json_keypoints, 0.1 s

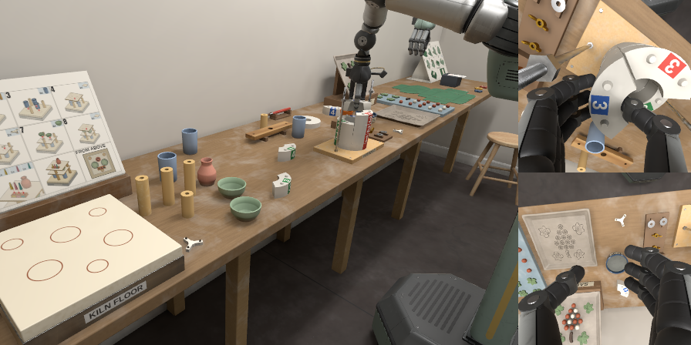R 501 -371 351, 0 0 -100, 0 100 0, 49, tips 0 -35 144, 23 33 146, 0 33 146, -23 33 146. L 557 13 174, -1 -4 -100, -49 87 -3, 26, tips 0 22 144, 23 -19 145, 0 -22 146, -23 -18 146. Base. Camera -112 1311 536, 60 -67 -44, -73 -68 5
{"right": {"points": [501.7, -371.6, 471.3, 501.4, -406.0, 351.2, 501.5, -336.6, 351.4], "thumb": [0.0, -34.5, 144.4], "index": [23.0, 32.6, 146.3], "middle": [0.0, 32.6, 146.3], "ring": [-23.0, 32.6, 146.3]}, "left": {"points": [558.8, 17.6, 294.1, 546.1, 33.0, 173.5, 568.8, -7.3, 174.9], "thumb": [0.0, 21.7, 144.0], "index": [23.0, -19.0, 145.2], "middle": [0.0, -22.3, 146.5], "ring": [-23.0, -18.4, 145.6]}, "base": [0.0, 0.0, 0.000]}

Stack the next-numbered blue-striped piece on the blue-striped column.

{"right": {"points": [501.7, -370.2, 471.7, 501.4, -405.3, 351.7, 501.5, -334.9, 351.8], "thumb": [0.0, -35.0, 144.5], "index": [23.0, 33.4, 146.4], "middle": [0.0, 33.4, 146.4], "ring": [-23.0, 33.4, 146.4]}, "left": {"points": [558.2, 20.3, 278.4, 549.0, 29.2, 158.0, 564.3, 2.0, 158.9], "thumb": [0.0, 0.0, 135.5], "index": [23.0, -9.1, 141.3], "middle": [0.0, -5.1, 140.5], "ring": [-23.0, -7.1, 141.7]}}
